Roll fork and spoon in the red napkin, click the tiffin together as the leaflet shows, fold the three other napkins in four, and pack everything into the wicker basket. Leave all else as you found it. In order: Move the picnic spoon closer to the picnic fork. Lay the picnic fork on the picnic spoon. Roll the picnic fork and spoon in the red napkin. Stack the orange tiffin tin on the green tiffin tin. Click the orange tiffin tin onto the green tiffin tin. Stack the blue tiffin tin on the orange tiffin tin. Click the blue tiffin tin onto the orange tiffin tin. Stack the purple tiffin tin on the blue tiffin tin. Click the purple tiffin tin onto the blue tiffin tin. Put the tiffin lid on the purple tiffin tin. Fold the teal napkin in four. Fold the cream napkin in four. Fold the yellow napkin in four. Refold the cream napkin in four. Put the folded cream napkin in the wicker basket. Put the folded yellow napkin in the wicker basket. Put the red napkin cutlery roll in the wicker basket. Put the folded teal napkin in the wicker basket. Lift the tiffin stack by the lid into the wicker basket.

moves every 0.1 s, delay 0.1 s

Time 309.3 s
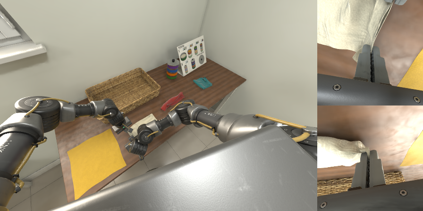C554 R455686314463581545426503433002e536614324 L444686330505600506425508434002e400579299

R509487507 L508487508501500500500
R507491505 L506490506
R504496502 L503495503
R501499500
R500500499499500500500
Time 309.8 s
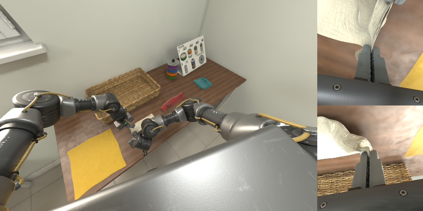C554 R459679317461581544426501433002e543614326 L447680333506600507425509434002e402575301

hold
hold
R504497503500499501500 L503496503501499500500
R508492507499499501500 L506492506501498500500
R511489511498498502500 L510490510501498500500
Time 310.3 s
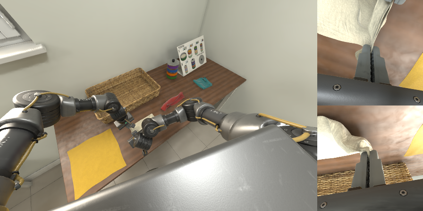C554 R459679318460581543426500433002e544613327 L448680334506600507426509434002e402575301

R515489514498498502500 L514489512502497500500
R517490516498497503500 L516491514502497500500
R517494517498497503500 L516495514502497500500
R518497517498498504500 L516497515503498500500e518498506
R518498517497499504500 L517498515504498499500
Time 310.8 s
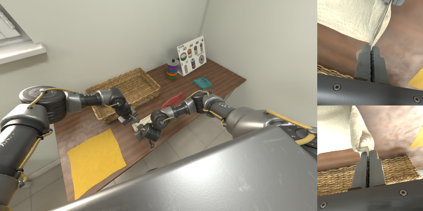C554 R468674326455580538429494430002e559604335 L456675341505599511429512430002e410573304

R519499517497499505500 L517498516504498499500
R519500517497498505500 L517500515504498499500
R518501517498498504500 L517502515504498499500
R518503517498499504500 L516505515504498499500
R517507516498499504500e523494499 L515508514504499499500
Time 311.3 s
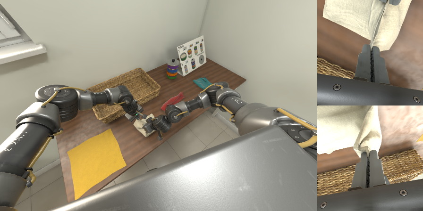C554 R477674334448579533432485428002e572599337 L464675349506598517432517429002e417574306

R517511515498499503500 L514511513504499499500
R516513514498499503500 L513512513503498498500
R515514513498499503500 L512513511503498498500
R512512511498499503500 L510511509503499499500
R508509507498499502500 L507509506502499500500
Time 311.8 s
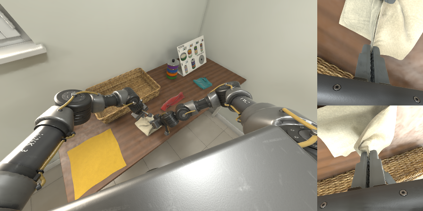C554 R486679342443576530434478428002e583597336 L472680356509597523435523428002e427580305

R504505503 L503504503
hold
R499500500
L499500500
hold
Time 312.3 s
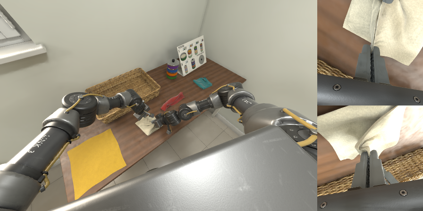C554 R488682344441576528435476428002e585598335 L474683357508596525435524428002e430582305

hold
hold
L501501499
hold
L500500500
